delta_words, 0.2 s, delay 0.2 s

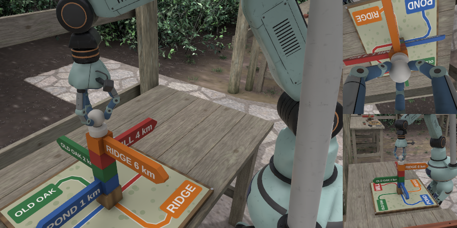R -190 361 580, 0 100 -1, -98 0 -20, 35, tips 0 -25 146, 23 12 146, -21 13 146. Base. Camera 1434, 0 52 85, 100 -1 0

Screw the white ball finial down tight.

R up 1 near 1 cw 54 tipright 1 close 15t500520491i473486485m526484484 B500500500
